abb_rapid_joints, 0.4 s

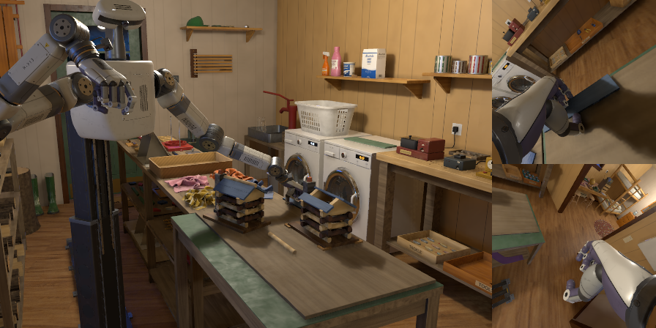R joints 15 77 26 118 81 -99 23, 420 -441 551, 0 0 -100, 100 0 0, 28, tips 16 17 107, 16 77 108, 6 44 74, -10 40 66, -21 39 59. L joints 22 37 -5 38 15 -35 39, 516 642 8, -1 0 -100, -63 -77 0, 21, tips 17 -21 107, 17 -70 108, 6 -44 74, -10 -40 66, -21 -39 60. Torso joints 928. Base. Camera 1161 -1271 685, -42 88 -23, 90 43 0
T_ROB_R: MoveAbsJ [15.0,77.0,26.5,118.4,81.3,-99.2,22.7], vmax, fine, tool0;
T_ROB_R: g_MoveTo 28.4;
T_ROB_R: Set_thumb [15.9,17.2,107.0];
T_ROB_R: Set_index [15.9,77.3,107.8];
T_ROB_R: Set_middle [6.1,43.8,73.9];
T_ROB_R: Set_ring [-9.7,40.4,66.3];
T_ROB_R: Set_little [-21.0,39.0,59.4];
T_ROB_L: MoveAbsJ [21.6,36.8,-5.5,38.4,15.2,-35.3,39.4], vmax, fine, tool0;
T_ROB_L: g_MoveTo 20.6;
T_ROB_L: Set_thumb [16.8,-21.3,106.6];
T_ROB_L: Set_index [16.9,-70.0,107.7];
T_ROB_L: Set_middle [6.3,-43.8,74.2];
T_ROB_L: Set_ring [-9.8,-39.9,65.7];
T_ROB_L: Set_little [-21.4,-38.7,59.6];
Set_torso [927.9];
Set_base [0.0,0.0,0.0];

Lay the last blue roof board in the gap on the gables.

T_ROB_R: MoveAbsJ [15.1,77.1,26.4,118.4,81.4,-99.1,22.7], vmax, fine, tool0;
T_ROB_R: g_MoveTo 28.3;
T_ROB_R: Set_thumb [15.8,16.9,107.1];
T_ROB_R: Set_index [16.2,77.5,107.1];
T_ROB_R: Set_middle [6.1,43.8,73.4];
T_ROB_R: Set_ring [-9.7,40.3,65.9];
T_ROB_R: Set_little [-20.7,39.0,59.4];
T_ROB_L: MoveAbsJ [21.7,36.8,-5.5,38.1,15.2,-35.1,39.3], vmax, fine, tool0;
T_ROB_L: g_MoveTo 4.4;
T_ROB_L: Set_thumb [16.7,-26.0,105.5];
T_ROB_L: Set_index [18.0,-65.0,105.9];
T_ROB_L: Set_middle [6.3,-43.8,71.2];
T_ROB_L: Set_ring [-9.8,-40.4,63.2];
T_ROB_L: Set_little [-20.9,-39.2,57.1];
Set_base [0.0,-0.1,0.0];
